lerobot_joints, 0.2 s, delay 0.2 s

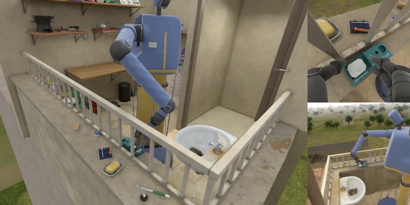R joints 88 9 -135 85 -78 -1 -17, 720 -201 893, -7 -53 -84, -99 -3 11, 70, tips 0 -48 175, 15 45 177, -15 45 177. Torso joints 934. Base. Camera 1724 -235 1693, -89 12 -43, 11 99 5
{"j1.pos": 88.4, "j2.pos": 8.6, "j3.pos": -134.6, "j4.pos": 84.5, "j5.pos": -77.7, "j6.pos": -0.9, "j7.pos": -16.6, "grip.pos": 46, "thumb_x.pos": 0.0, "thumb_y.pos": -47.7, "thumb_z.pos": 175.4, "index_x.pos": 15.2, "index_y.pos": 45.3, "index_z.pos": 177.0, "middle_x.pos": -15.2, "middle_y.pos": 44.8, "middle_z.pos": 176.8, "t1.pos": 933.8, "forward.pos": 0.0, "left.pos": 0.0, "turn_left.pos": 0.0}

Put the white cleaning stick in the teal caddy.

{"j1.pos": 89.1, "j2.pos": 8.8, "j3.pos": -134.2, "j4.pos": 85.4, "j5.pos": -78.4, "j6.pos": -0.4, "j7.pos": -16.3, "grip.pos": 46, "thumb_x.pos": 0.0, "thumb_y.pos": -46.8, "thumb_z.pos": 175.2, "index_x.pos": 15.2, "index_y.pos": 45.9, "index_z.pos": 177.0, "middle_x.pos": -15.2, "middle_y.pos": 45.2, "middle_z.pos": 176.9, "t1.pos": 933.8, "forward.pos": 0.0, "left.pos": 0.0, "turn_left.pos": 0.0}
